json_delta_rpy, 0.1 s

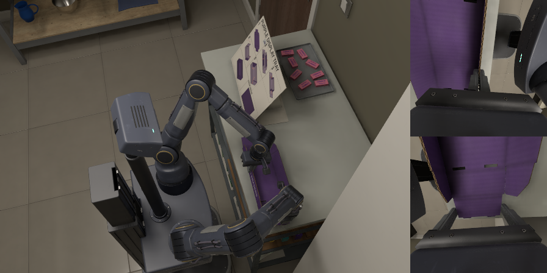R 418 -164 22, -13 0 -99, 99 -5 -13, 103. L 379 63 48, -19 0 -98, -98 6 19, 2. Base. Camera 118 -613 1545, 6 51 -86, 97 -23 -6

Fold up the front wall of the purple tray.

{"right": {"position": {"x": 2.8, "y": 0.3, "z": -1.7}, "rotation": {"roll": -0.2, "pitch": -1.4, "yaw": 0.4}, "grip": 0.77}, "left": {"position": {"x": 2.5, "y": -0.9, "z": -3.8}, "rotation": {"roll": 0.2, "pitch": 4.2, "yaw": 0.4}, "grip": 0.00}}
